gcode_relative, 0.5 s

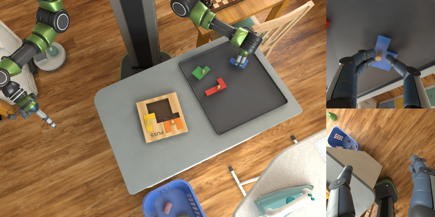R 639 -354 189, 33 -2 -94, -34 -93 -10, 126, tips 0 -75 146, 12 74 147, -12 74 147. L 260 592 39, 7 -2 -100, -94 33 -7, 22, tips 0 20 147, 12 -20 147, -12 -20 148. Base. Camera 889 235 1110, -31 -5 -95, -1 100 -4

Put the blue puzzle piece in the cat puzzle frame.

T2 G91 G1 X0.0 Y0.0 Z0.0 A0.0 B0.0 C0.0 S8.2
T2 M100 (thumb) 0.0 -8.6 -1.7
T2 M100 (index) 0.0 3.4 0.1
T2 M100 (middle) 0.0 4.6 -0.1
